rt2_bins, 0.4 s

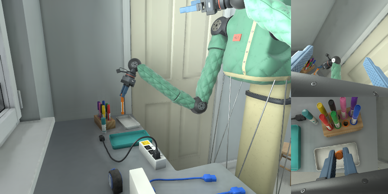R 769 -331 189, 43 6 -90, 14 -99 0, 16. L 578 78 660, 52 -85 -7, -78 -51 35, 110. Camera 1083 837 503, -36 -89 -26, -93 38 0

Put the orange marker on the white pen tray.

0 119 129 113 128 128 128 235 129 127 128 128 128 128 0
